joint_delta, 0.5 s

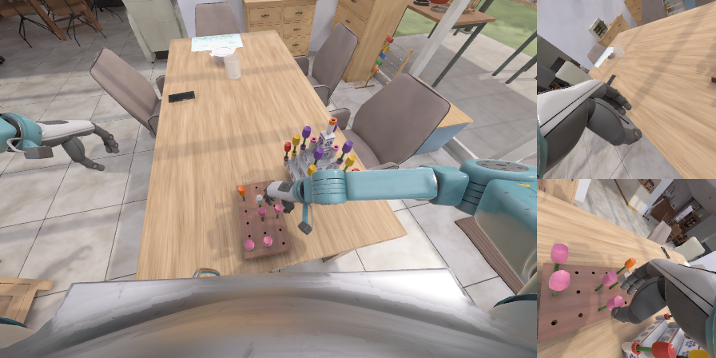R joints 62 39 -94 123 31 -55 43, 345 -42 153, 0 0 -100, 60 80 0, 38, tips 15 20 124, 21 73 125, 4 73 125. L joints 52 93 -52 123 71 -52 32, 419 401 319, 0 0 -100, -99 10 0, 41, tips 15 -19 124, 21 -75 126, 4 -75 125. Torso joints 389. Base. Head -2 57. Camera 112 -2 671, 54 -2 -84, -4 -100 0

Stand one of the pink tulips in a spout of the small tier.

R481496495477482518496501t500499500i500500499m500501500 L500500500500500500500501t500500500i500499500m500499500 B500500500
